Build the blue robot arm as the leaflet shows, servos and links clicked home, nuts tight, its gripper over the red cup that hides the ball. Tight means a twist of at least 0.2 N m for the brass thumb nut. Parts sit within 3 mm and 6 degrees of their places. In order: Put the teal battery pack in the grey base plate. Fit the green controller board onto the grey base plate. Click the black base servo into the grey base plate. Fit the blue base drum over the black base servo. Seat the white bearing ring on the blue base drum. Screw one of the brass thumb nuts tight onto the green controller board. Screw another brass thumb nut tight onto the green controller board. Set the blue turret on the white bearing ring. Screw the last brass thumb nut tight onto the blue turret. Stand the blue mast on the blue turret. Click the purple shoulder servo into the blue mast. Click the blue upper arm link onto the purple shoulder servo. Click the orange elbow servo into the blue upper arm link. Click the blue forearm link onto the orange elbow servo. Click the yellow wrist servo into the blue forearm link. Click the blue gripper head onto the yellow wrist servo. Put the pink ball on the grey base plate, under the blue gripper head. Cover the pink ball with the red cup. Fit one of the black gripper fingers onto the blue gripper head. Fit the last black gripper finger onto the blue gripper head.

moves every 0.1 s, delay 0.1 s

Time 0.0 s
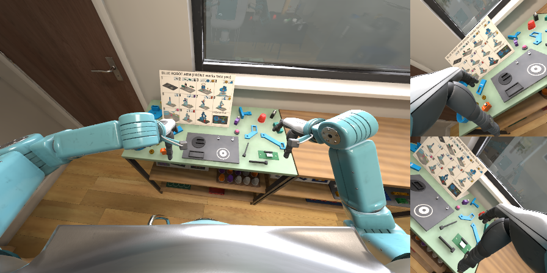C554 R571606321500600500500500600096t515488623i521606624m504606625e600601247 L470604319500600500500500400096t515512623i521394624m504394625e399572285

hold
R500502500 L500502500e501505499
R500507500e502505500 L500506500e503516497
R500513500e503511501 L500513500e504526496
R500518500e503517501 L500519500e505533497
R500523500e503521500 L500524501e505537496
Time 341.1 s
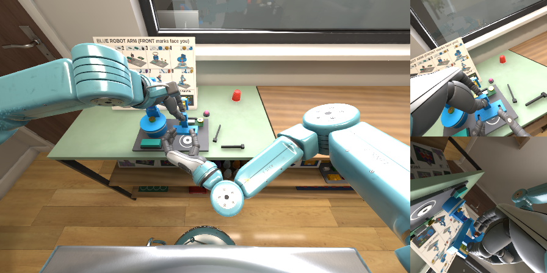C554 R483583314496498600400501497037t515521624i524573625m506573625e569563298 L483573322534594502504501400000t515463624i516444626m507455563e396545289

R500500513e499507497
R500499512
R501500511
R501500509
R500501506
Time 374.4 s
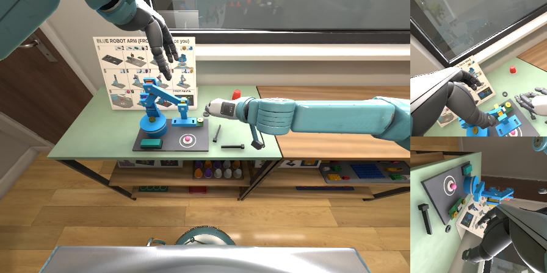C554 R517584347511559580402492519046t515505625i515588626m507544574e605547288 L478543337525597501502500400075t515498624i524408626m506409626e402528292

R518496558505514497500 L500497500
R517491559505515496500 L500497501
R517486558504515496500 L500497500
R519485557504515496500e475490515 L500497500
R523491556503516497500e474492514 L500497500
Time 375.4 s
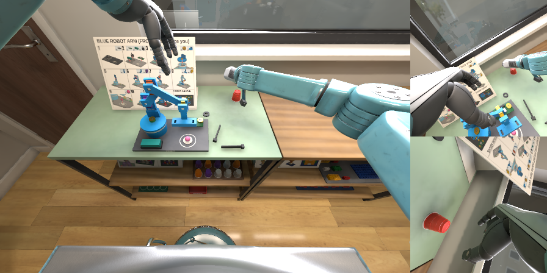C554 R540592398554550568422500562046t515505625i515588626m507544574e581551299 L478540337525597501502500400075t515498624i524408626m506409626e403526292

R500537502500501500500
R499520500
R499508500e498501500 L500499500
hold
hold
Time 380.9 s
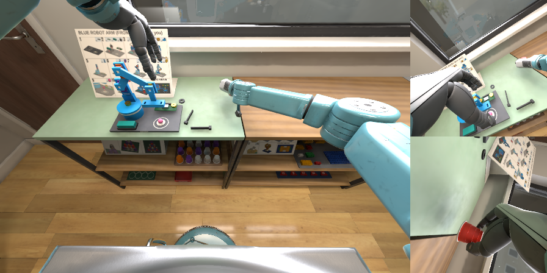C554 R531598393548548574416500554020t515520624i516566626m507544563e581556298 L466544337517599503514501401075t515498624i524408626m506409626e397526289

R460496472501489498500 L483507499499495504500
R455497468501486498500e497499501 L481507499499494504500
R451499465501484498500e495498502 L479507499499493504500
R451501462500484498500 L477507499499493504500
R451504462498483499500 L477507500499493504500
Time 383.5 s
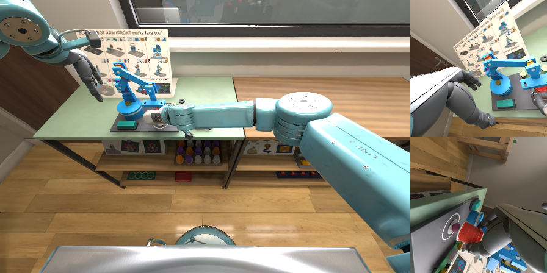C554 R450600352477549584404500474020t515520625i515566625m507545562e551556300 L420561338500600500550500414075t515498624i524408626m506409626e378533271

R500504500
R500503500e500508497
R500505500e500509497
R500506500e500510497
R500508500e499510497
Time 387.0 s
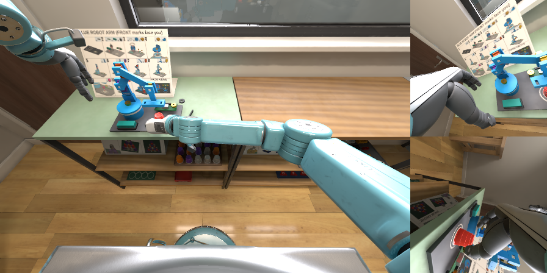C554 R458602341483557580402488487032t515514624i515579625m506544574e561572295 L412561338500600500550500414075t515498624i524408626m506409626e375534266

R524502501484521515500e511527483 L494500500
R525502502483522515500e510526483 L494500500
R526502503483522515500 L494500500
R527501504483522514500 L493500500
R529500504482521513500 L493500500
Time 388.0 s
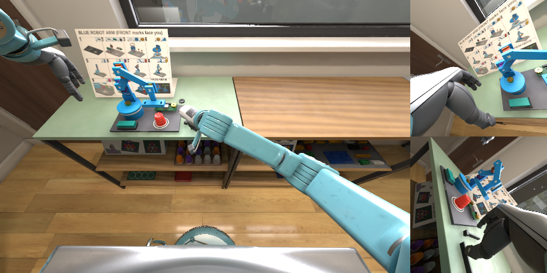C554 R488604343493593535442467575032t515514624i515579625m506544574e570590282 L405561338500600500550500414075t515498624i524408626m506409626e373534262

R528500508481521514500e505503496 L494500501
R527501508482521514500e504503495 L494500501
R526500508482521514500e502503496 L494500500
R525500507482520514500 L494500500
R522500507484518512500 L494500500
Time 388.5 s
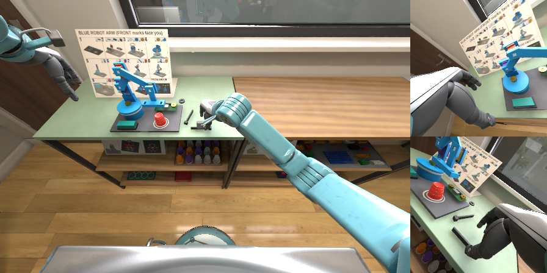C554 R501604346475597508482487598032t515514624i515579625m506544574e572592280 L401561338500600500550500414075t515498624i524408626m506409626e372535260

R518501506487515510500 L494500500
R511506503492509507500 L494500500500501500500
R505511501496504503500 L495500500
R502513501 L496500500
R500511501
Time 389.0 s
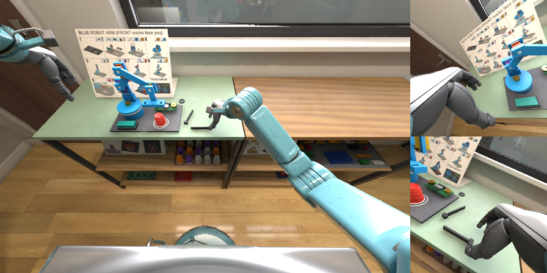C554 R506608347466594499498500600032t515514624i515579625m506544574e572593277 L399561338500600500550500413075t515498624i524408626m506409626e371535258

R500507500 L499500500
hold
hold
hold
R500504500500501500500t500505500i500495500
R500508500
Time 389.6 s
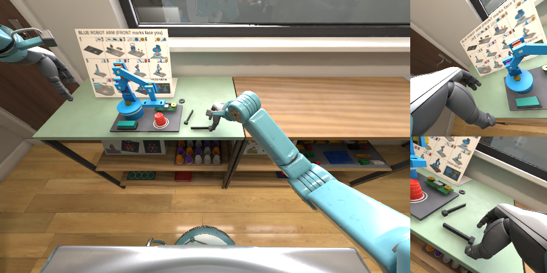C554 R506610347466594499498500600031t515515624i515578625m506544574e572594277 L398561338500600500550500413075t515498624i524408626m506409626e371535258

R500512500500501500500t500505500i500495500
R500512501t500504500i500496500
R500510500t500504500i500496500
R500507500i500496500
R500504500t500504500i500496500
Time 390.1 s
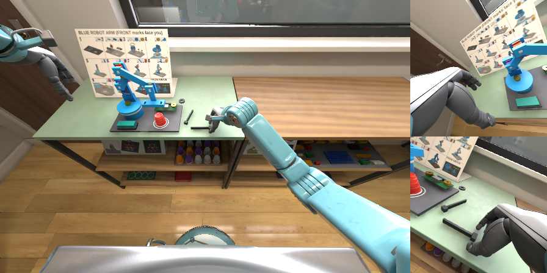C554 R506615347466594500499500600021t515522624i515572625m506544574e572596275 L398561338500600500550500413075t515498624i524408626m506409626e371535258

Rt500504500i500496500
Ri500496500
Rt500504500i500496500
Rt500505500i500496500
Rt499505500i500496500
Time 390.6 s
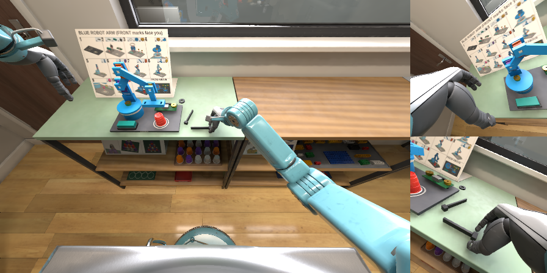C554 R506615347466594499499500600014t516526625i515566625m506544574e572596275 L398561338500600500550500413075t515498624i524408626m506409626e371535258

Rt499505500i500496500
Rt499505500i500496500
Rt499505500i500496500
Rt499506499i500495500
Rt499506499i500495500
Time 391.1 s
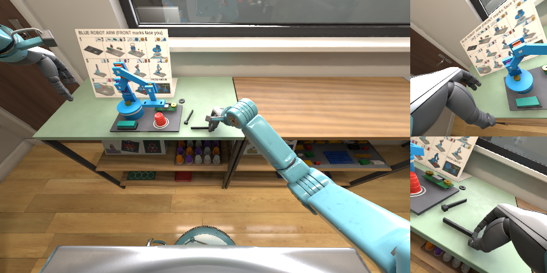C554 R506615347466594499499500600006t516531625i515560626m506544574e572596275 L398561338500600500550500413075t515498624i524408626m506409626e371535258

Rt499502499i500499499
R500500500t500506498i501495498m500500499
R500495500t500509497i501492497m500500497 L499501500500501500500
R500489500t500506499i501495499 L497502500500503500500
R500482501t500503499i501497499m500500497 L495504500500506500500
R498478500501499499500m500500497 L494506500500508500500
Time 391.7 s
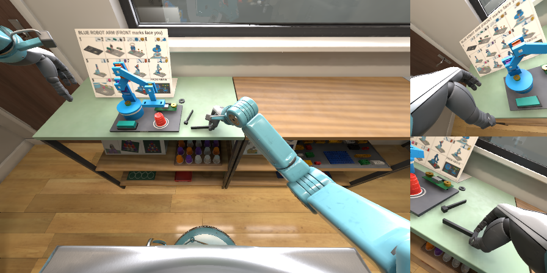C554 R506612347466594500499500600004t516532624i516559625m506544572e572595276 L398561338500600500547500412075t515498624i524408626m506409626e370535257

R493475500504496497500m500500497e499489513 L493508500500510500500
R485475499507492493500m500500497e502482519 L491508500500511500500
R477476498511487488500e498478522 L491508500500511500500
R471477497515482484500e491479520 L492508500500510500500
R469478496516480482500e486480518 L493508500500510500500
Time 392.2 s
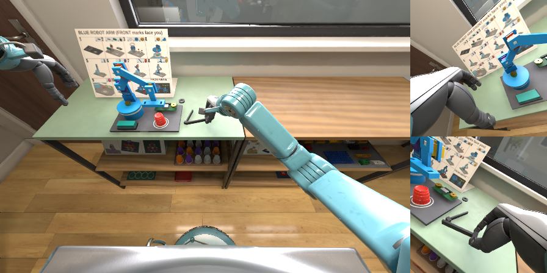C554 R499600347478597508484488598005t516532624i516560625m506544568e570586285 L393565338500600500530500404075t515498624i524408626m506409626e368536251

R470478495516480482500 L492508500500510500500
R471479495515481482500 L492508500500511500500
R472480495515480482500 L491509500500511500500
R472481494515480482500 L491509500501511500500
R472482494515480483500 L491509500501512500500
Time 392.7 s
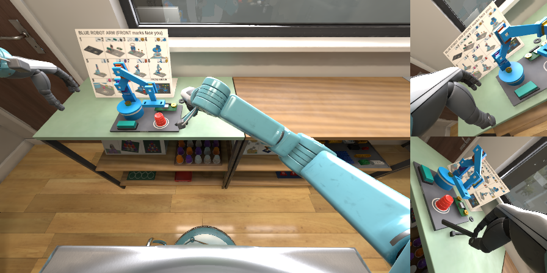C554 R485589345503594533443474578005t516532624i516560625m506544568e562575293 L389570338500600500510500401075t515498624i524408626m506409626e367537247

R472482494515480483500 L491509500500512500500
R471483495515479483500 L491509500500512500500
R468484495516480483500 L491509500500512500500
R466484495516481483500t502504499i500496499e481471510 L491509500500512500500
R465483495517482482500e481458512 L492508500500511500500
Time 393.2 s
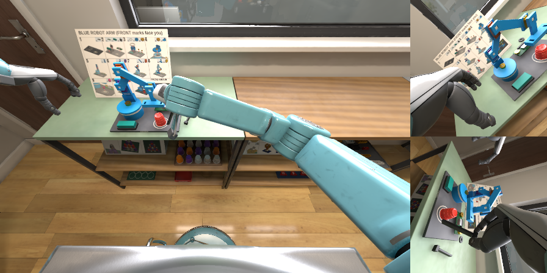C554 R469579344514577562413480545005t516532624i516560625m506544568e552563299 L385575338500600500488500401075t515498624i524408626m506409626e366538245

R464483495518482482500e479447511 L492508500500510500500
R463483495518483482500t500505499e474453504 L493507500500509500500
R463482495518484482500t500506499i501495499m500500499e471466498 L493507500500509500500
R463482495519484482500t500507499i501494498 L493506500500509500500
R464483497518485482500i501493498m500500498 L493507500500509500500
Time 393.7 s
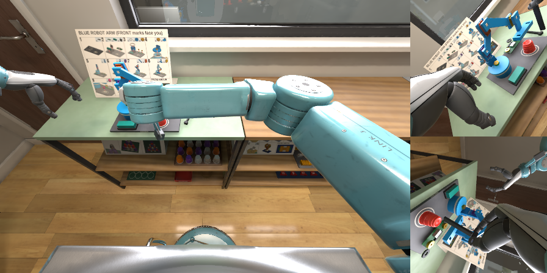C554 R450568342512547588401503512004t517533624i516560625m506544567e538542300 L381579338500600500470500405075t515498624i524408626m506409626e367539245

R468485500516488485500t500507498i501492497m500500497 L493507500500510500500
R475490504513490488500i501493498e480494492 L492508500500510500500
R487498511508494493500m500501498e490506496 L493507500500510500500
R496505515e497509499 L494506500500508500500
R500507514t500506498e500507500 L496505500500506500500
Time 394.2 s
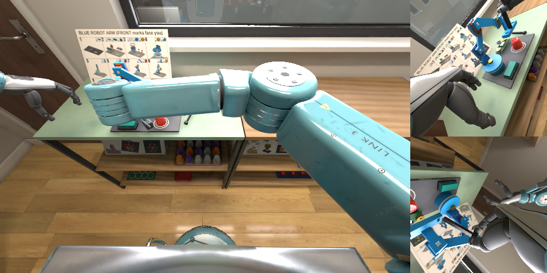C554 R437563345504524597403524498004t517533624i516559625m506545564e529540297 L377582338500600501453500411075t515498624i524408626m506409626e367540247

R500504510t500504499i500496499
R500502505t500503499m500499502 L499501500500501500500
Rm500499503
Rm500499503
Rm500500502
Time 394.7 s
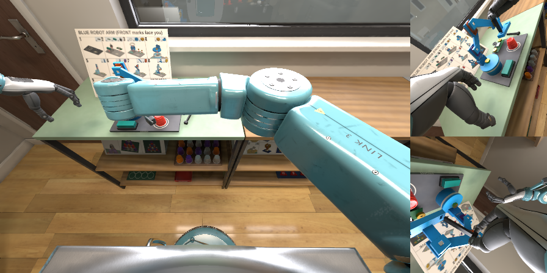C554 R437564349504523597403523498004t517532624i516560625m506544566e529541296 L376583338500600500450500413075t515498624i524408626m506409626e367540248

R501501500501500499500
R501503501502502498500
R501504501502503497500
R501504500
R501503499
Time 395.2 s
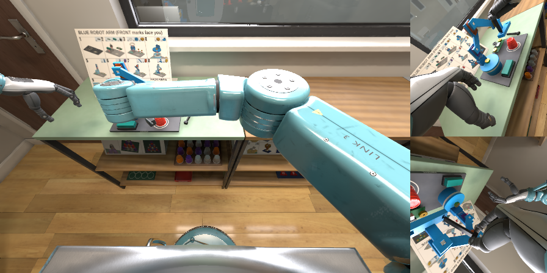C554 R437565349507521598404526501004t517532624i516560625m506544567e528541296 L376583338500600500450500413075t515498624i524408626m506409626e367540248

R500502499
R499501499500500501500
R501501500498500504500
R505500502496500507500
R508500504495500510500
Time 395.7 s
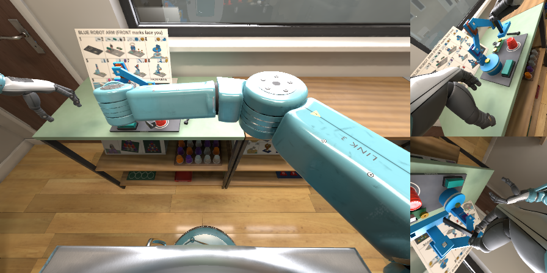C554 R438566349506523597403523501004t516532624i516560625m506544567e530542297 L376583338500600501450500413075t515498624i524408626m506409626e367540248

R510500506494500512500
R511500506494500513500
R509501505494500511500
R505501503497500506500t501505499i501495498
R501501501499500502500i501494498
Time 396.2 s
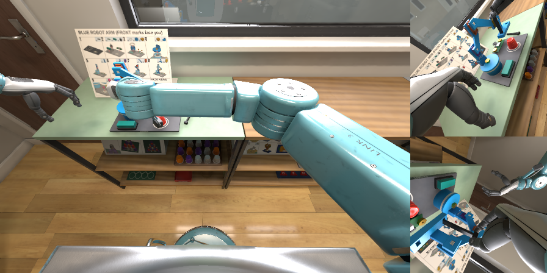C554 R442566351500534594400503499004t516532624i516560625m506544567e538547299 L376583338500600501450500413075t515498624i524408626m506409626e367540248

Rt501506499i501493498m500500499
Rt501507498m500500498
Rt502508498i501493498m500500497
R500498501
R500495501m500501498
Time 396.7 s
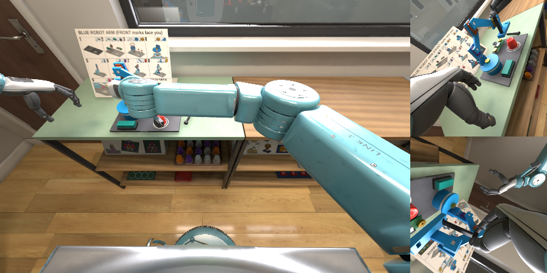C554 R442566351500534594400502499004t515533624i516559625m506544565e538547299 L376583338500600500450500413075t515498624i524408626m506409626e367540248

R500493500t501505499i501495498
R500493499t500503499i501497499m500500501
Rm500499503
hold
Rm500500502
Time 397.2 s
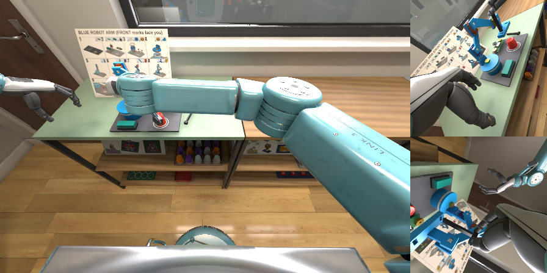C554 R442564351500534594400502499005t516532624i516559625m507544566e538546299 L376583338500600501450500413075t515498624i524408626m506409626e367540248

hold
hold
R498501499502500498500
R496502499503501496500
R495502498504501495500
R496502498503501494500
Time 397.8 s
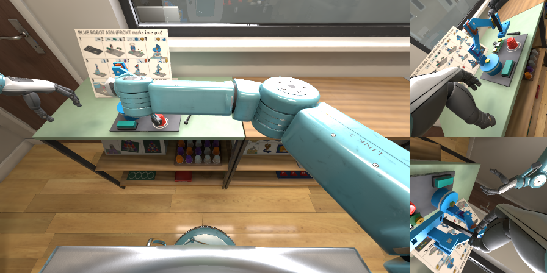C554 R441564351502530595400507500005t516532624i516559625m507544567e535545299 L376583338500600500450500413075t515498624i524408626m506409626e367540248

R497503498503501494500
R496503497503500495500i500496499m500499501
R496503498504501495500
R496502498504501495500
R495502498503501495500
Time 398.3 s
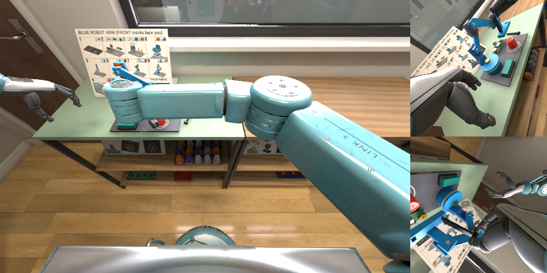C554 R439566350507523597401517503004t516532624i516559625m507543568e531544297 L376583338500600500450500413075t515498624i524408626m506409626e367540248

R496502498503500495500
R496503498503500495500
R496503498503501495500
R496502498503501495500e491505495
R496502498503501496500e493507495
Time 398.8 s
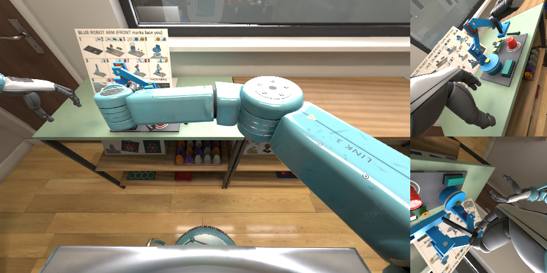C554 R437567349510517598403526505004t516532624i516559625m507543568e526544295 L376583338500600501450500413075t515498624i524408626m506409626e367540248

R499503499 L500500500
R500504500501500499500
R499503499
R498501498500500501500
R501499499498500504500
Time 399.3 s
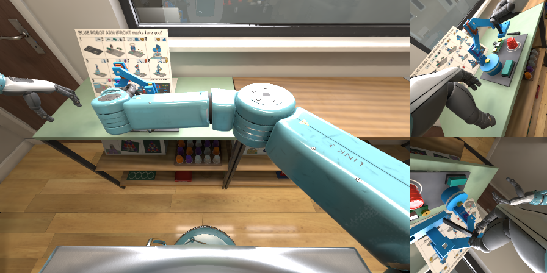C554 R436568348510515598404527506004t516532624i516559625m507543568e525546294 L376583338500600500450500413075t515498624i524408626m506409626e367540248

R505499502496500507500
R509499505495500510500
R510499506494499512500
R511499506494499513500e520503508
R510499505494500511500
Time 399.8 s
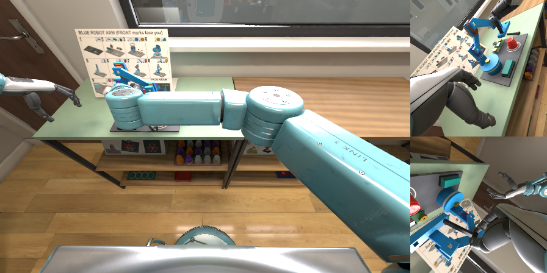C554 R440568350506526596401510503004t516532624i516559625m507543568e533549297 L376583338500600501450500413075t515498624i524408626m506409626e367540248

R505499503497500506500
hold
hold
hold
R500505500
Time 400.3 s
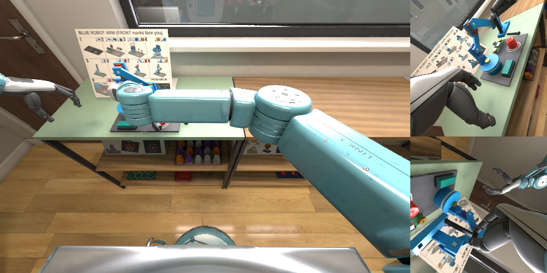C554 R442568351504529596400504503004t516532624i516559625m507543568e535549298 L376583338500600500450500413075t515498624i524408626m506409626e367540248

R500510500
R501515501
R501519501
R501522501
R501521501
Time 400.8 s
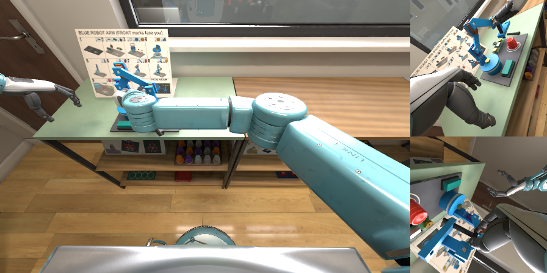C554 R442576351504529596400504503004t516532624i516559625m507543568e535554297 L376583338500600500450500413075t515498624i524408626m506409626e367540248

R501517501
R501512501
R501506500
R500502500
hold
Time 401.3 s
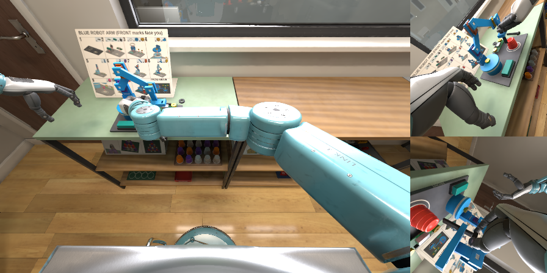C554 R442581352504529596400504503004t516532624i516559625m507543568e535557296 L376583338500600501450500413075t515498624i524408626m506409626e367540248

hold
R500498500498500502500
R499497499496500504500
R499497499495500505500
R499497499495500505500
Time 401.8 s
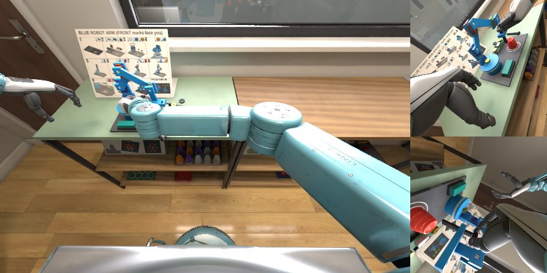C554 R442581351503533594400500503004t516532624i516559625m507543568e536558296 L376583338500600500450500413075t515498624i524408626m506409626e367540248

hold
R500499500
hold
hold
R500498500497500503500
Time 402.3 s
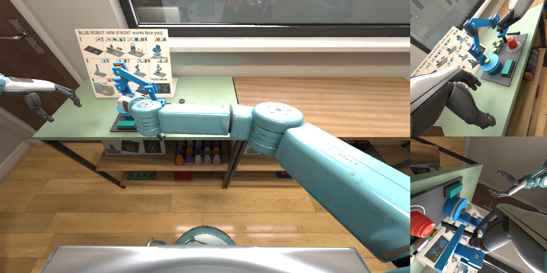C554 R442580351502536593400498503004t516532624i516559625m507543568e536558297 L376583338500600500450500413075t515498624i524408626m506409626e367540248

R499497499494500505500
hold
R499499500
hold
hold
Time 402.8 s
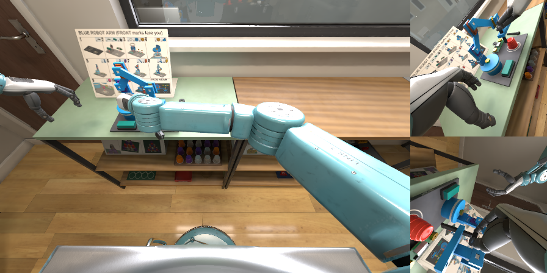C554 R442580351500541591400494503004t515532624i516559625m507543568e537558297 L376583338500600500450500413075t515498624i524408626m506409626e367540248

R500499499499500502500
R500499499497500503500
R500499500
hold
hold
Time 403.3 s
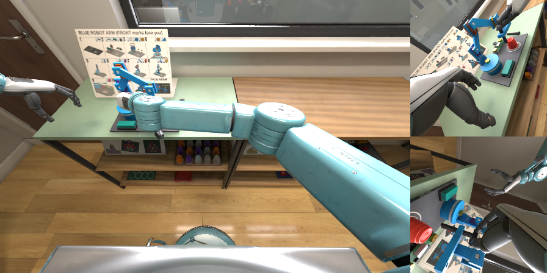C554 R442579351499543590400491504004t515532624i516559625m507543568e537558297 L376583338500600500450500413075t515498624i524408626m506409626e367540248

hold
R500505500499501500500e499499500
R500510500
R500513501498501500500
R500512501498501500500
R500507500
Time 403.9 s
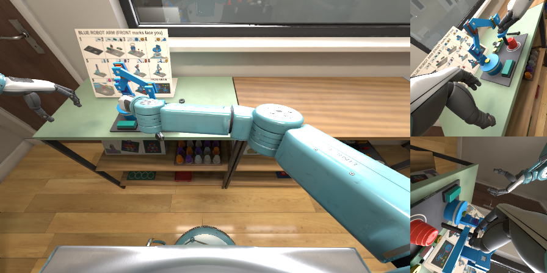C554 R442584351501545589401491505004t515532624i516559625m507543568e536559296 L376583338500600500450500413075t515498624i524408626m506409626e367540248

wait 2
Ri500498499
R500500500500500501500t500501500i500499500
Rt500499500i500501500
R500500500500500500500t500498500i500501500
Rt500498500i500502500
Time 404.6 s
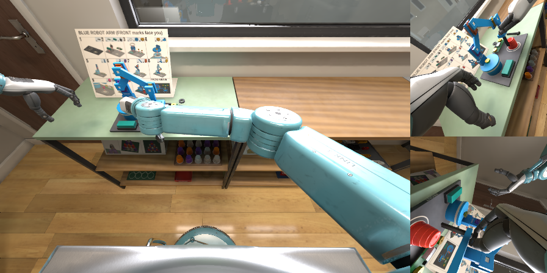C554 R442584351501545589401491505006t515530624i516560625m507543568e537560296 L376583338500600500450500413075t515498624i524408626m506409626e367540248

R500499498t501498500i500503500
R500496492t501495500i500507500m500500501
R500491486t500495500m500500502
R502482479499500500500t499497500i499505500m500500505
R505475477498501500500e505486506
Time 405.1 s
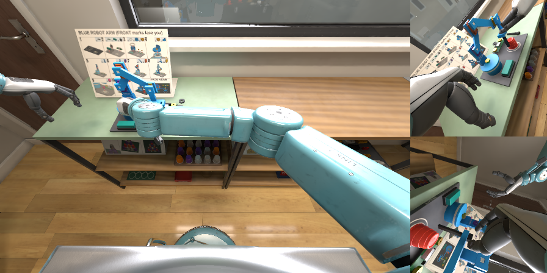C554 R442581345501546589401491505015t515525624i516568625m507543570e538559297 L376583338500600500450500413075t515498624i524408626m506409626e367540248

R512471483496502500500e510474510
R518474490494503499500m500500502e513472510
R514484496495502499500e509482506
hold
hold
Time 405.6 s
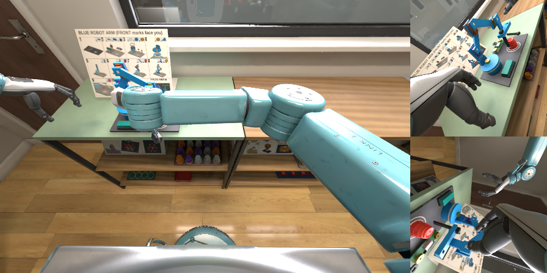C554 R448571340503552585401492509016t515525624i515569625m507543574e542549300 L376583338500600501450500413075t515498624i524408626m506409626e367540248

hold
hold
Rt500496501i500506502m499500505
Rt500485502i500518502m498505523
Rt500473501i506528500m498527543
Rt501471498i506526498m501552543
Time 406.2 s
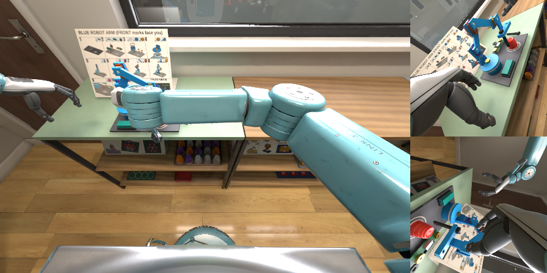C554 R448571340504552585401492509043t514510627i517588627m505549600e542549300 L376583338500600500450500413075t515498624i524408626m506409626e367540248

Rt501478496m501551525
Ri504509498m501536507
Rm501518500
hold
R501500500t500506502i501498501m500499500
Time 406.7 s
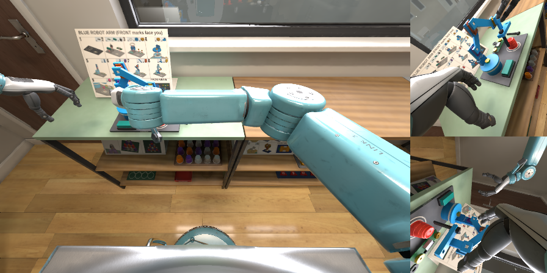C554 R448571340504552585401492509096t515488623i523605625m507606625e542549300 L376583338500600500450500413075t515498624i524408626m506409626e367540248

R512501504495502500500t500513502i500492501m500491500e510492503
R526504508490504501500t500516501i500488501m500488500e521486506
R534506511487505501500t500512500i500489500m500488500e528490506
R536508513486506501500t500509500i500491500m500488500e528498505
R538515519483507502500t500511500i500490500m500488500e528504503
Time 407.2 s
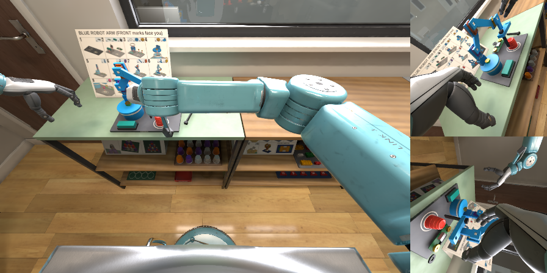C554 R461574344508565575402493517069t515506625i524590626m506590625e552546303 L376583338500600500450500413075t515498624i524408626m506409626e367540248

R540523526479508503500t500513500i500490500m500488500
R537528534475508504500t500511500i500491500m500488500
R531530538473506504500t500509500i500489500m500488500
R523536537474503504500t500509500i500488500m500488500
R517544531478501504500t500510500i500486500m500488500
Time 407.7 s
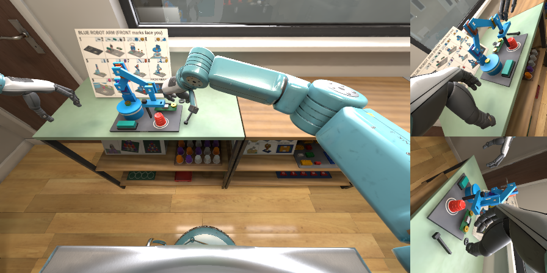C554 R478590360510592539405498530034t515522625i524573626m506570626e560550302 L376583338500600501450500413075t515498624i524408626m506409626e367540248

R510546520485500503500t500509500i500493500m500494500
R505543510492500501500t500504499i500494499m500496499
R502531503t500502499i500496499m500498499
R501518501t500507498i500494499m500495499
R500508500t500499500i501500500m500501500
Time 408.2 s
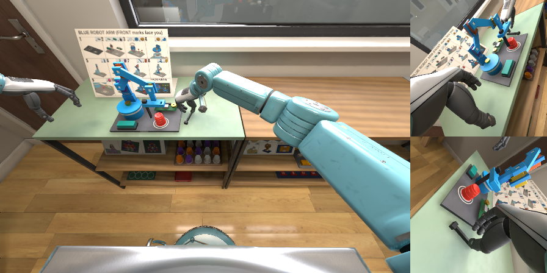C554 R481608365508597524405500531015t516532624i524561625m506562625e554558300 L376583338500600500450500413075t515498624i524408626m506409626e367540248

Rt500505499i500497499m500497499
Rt500498501i500502500m500502501
R500500500
hold
R500503501500501501500
R500507501
